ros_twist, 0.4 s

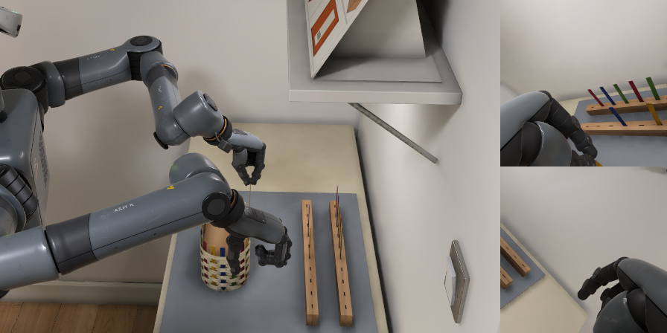R 517 -372 305, 0 0 -100, 100 0 0, 45, tips 17 5 123, 27 88 125, 6 44 74, -13 40 67. L 564 13 223, 6 -2 -100, -90 -44 -4, 0, tips 16 -41 123, 24 -52 124, 6 -45 64, -14 -43 56. Base. Camera 332 -1339 1134, 14 83 -54, 99 -17 0

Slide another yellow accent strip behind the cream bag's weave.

right_twist: {linear: {x: 0.000, y: 0.000, z: 0.000}, angular: {x: 0.00, y: 0.00, z: 0.00}}
right_gripper: {position: 0.045}
right_thumb: {thumb_x: 0.000, thumb_y: 0.000, thumb_z: 0.000}
right_index: {index_x: 0.000, index_y: 0.000, index_z: 0.000}
right_middle: {middle_x: 0.000, middle_y: 0.000, middle_z: 0.000}
right_ring: {ring_x: 0.000, ring_y: 0.000, ring_z: 0.000}
left_twist: {linear: {x: 0.000, y: 0.001, z: -0.017}, angular: {x: 0.00, y: 0.00, z: 0.00}}
left_gripper: {position: 0.001}
left_thumb: {thumb_x: 0.000, thumb_y: 0.000, thumb_z: 0.000}
left_index: {index_x: 0.000, index_y: 0.000, index_z: 0.000}
left_middle: {middle_x: 0.000, middle_y: 0.000, middle_z: 0.000}
left_ring: {ring_x: 0.000, ring_y: 0.000, ring_z: 0.000}
cmd_vel: {linear: {x: 0.000, y: 0.000}, angular: {z: 0.000}}
